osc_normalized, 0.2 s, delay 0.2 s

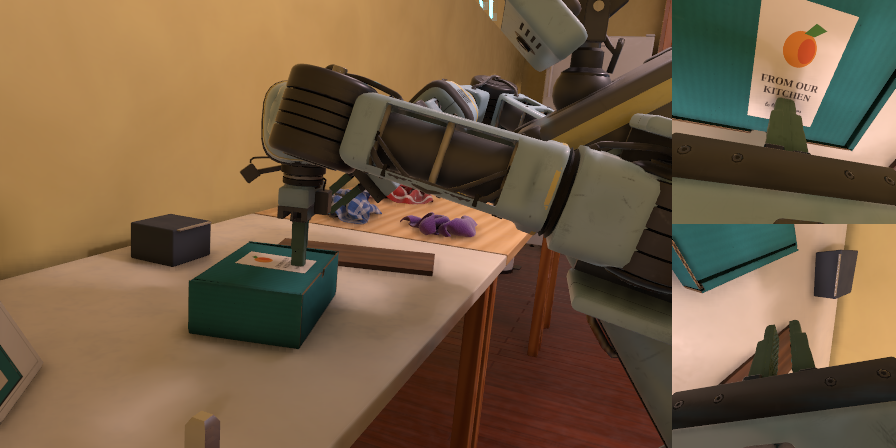R 532 -210 938, 72 -4 -70, 70 8 71, 14. L 531 -53 870, 1 -1 -100, 11 -99 1, 0. Base. Camera 198 850 1135, 28 -94 -21, -95 -30 6

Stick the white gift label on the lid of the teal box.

[-0.001, -0.002, -0.004, 0.000, 0.000, 0.000, -0.10, -0.014, 0.154, 0.130, -0.027, -0.003, 0.001, 0.31, 0.000, 0.000, 0.000]
